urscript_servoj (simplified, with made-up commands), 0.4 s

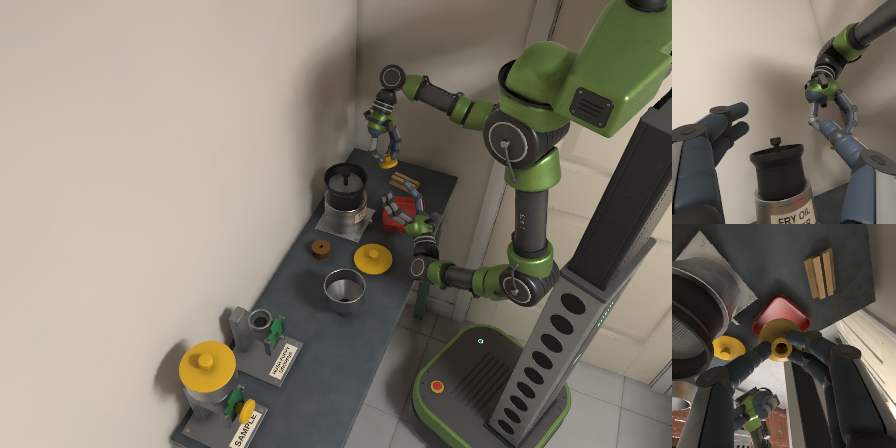R joints -19 30 72 38 -95 128, 562 27 206, -27 -3 -96, -12 -99 7, 14, tips 0 -20 145, 12 11 145, -12 10 147. L joints -1 -23 79 134 -65 -88, 423 139 229, 81 -5 59, 11 -96 -25, 78, tips 0 48 145, 12 -47 147, -12 -47 146. Torso joints 817. Base. Camera -268 1051 1376, 48 -46 -75, -70 -71 -1
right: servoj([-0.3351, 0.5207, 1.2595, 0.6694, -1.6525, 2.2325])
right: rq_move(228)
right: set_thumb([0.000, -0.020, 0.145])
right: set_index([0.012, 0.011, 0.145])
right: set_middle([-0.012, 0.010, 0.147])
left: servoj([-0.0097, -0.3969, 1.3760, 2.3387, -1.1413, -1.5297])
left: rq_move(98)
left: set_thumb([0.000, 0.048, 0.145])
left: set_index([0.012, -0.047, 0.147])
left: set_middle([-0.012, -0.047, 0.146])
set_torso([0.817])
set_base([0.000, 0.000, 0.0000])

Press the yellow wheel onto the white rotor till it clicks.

right: servoj([-0.4888, 0.6181, 1.1985, 0.7928, -1.7777, 2.5015])
right: rq_move(255)
right: set_thumb([0.000, -0.006, 0.139])
right: set_index([0.012, 0.000, 0.141])
right: set_middle([-0.012, -0.005, 0.140])
left: servoj([-0.0449, -0.3447, 1.2302, 2.5497, -1.1287, -1.9798])
left: rq_move(97)
left: set_middle([-0.012, -0.047, 0.147])
set_base([0.000, 0.000, -0.0001])
